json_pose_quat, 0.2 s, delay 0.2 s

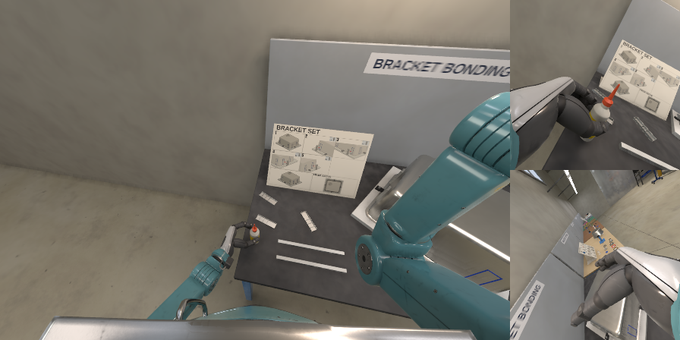R 372 -446 1343, 83 -50 -24, -55 -81 -19, 96, tips 15 -12 123, 21 106 124, 4 106 125. L 387 13 852, 32 -87 -38, -94 -35 1, 30, tips 15 -23 125, 21 -67 126, 4 -68 125. Base. Head 1 48. Camera 107 2 1511, 67 2 -74, 3 -100 0
{"right": {"position": [0.372, -0.446, 1.343], "rotation": [0.107, 0.735, -0.286, 0.606], "gripper": 0.096, "thumb": [0.015, -0.012, 0.123], "index": [0.021, 0.106, 0.124], "middle": [0.004, 0.106, 0.125]}, "left": {"position": [0.387, 0.013, 0.852], "rotation": [0.321, 0.682, -0.472, 0.458], "gripper": 0.030, "thumb": [0.015, -0.023, 0.125], "index": [0.021, -0.067, 0.126], "middle": [0.004, -0.068, 0.125]}, "base": [0.000, 0.000, 0.000], "head": [0.026, 0.836]}

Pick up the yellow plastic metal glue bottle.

{"right": {"position": [0.371, -0.446, 1.344]}, "left": {"position": [0.390, 0.028, 0.925], "rotation": [0.277, 0.642, -0.474, 0.535], "gripper": 0.015, "thumb": [0.016, -0.031, 0.123], "index": [0.021, -0.062, 0.124], "middle": [0.004, -0.065, 0.125]}, "head": [0.024, 0.837]}
